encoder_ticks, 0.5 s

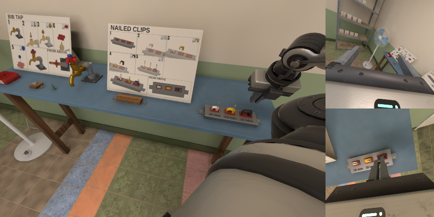R joints 63 138 -81 133 -101 57 59, 179 -541 112, 21 -30 -93, -82 -57 0, 5. L joints 6 55 71 127 -106 86 17, 326 499 424, 99 9 -7, 10 -97 23, 110. Torso joints 375. Head -40 44. Camera 103 -53 431, 55 -46 -70, -64 -77 0
2761,3614,1125,3560,896,2693,2724,5,2122,2671,2860,3491,843,3025,2243,110,375,1593,2553

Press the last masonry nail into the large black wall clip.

2764,3624,1070,3546,867,2654,2717,0,2122,2671,2860,3491,843,3025,2244,110,375,1593,2553
